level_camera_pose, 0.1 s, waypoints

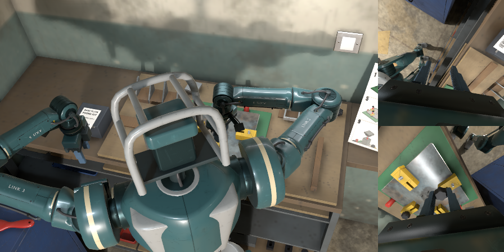R 5 1136 928, -7 100 6, -65 0 -76, 29. L -435 1058 825, 0 100 0, 5 0 100, 48. Base. Camera 1280, -7 76 65, 100 9 0
R501784482493600506435500424029 L391765456500600500505500600048 B500500500

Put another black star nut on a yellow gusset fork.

R493788478491599506447501415000 L391764456500600500504500600048
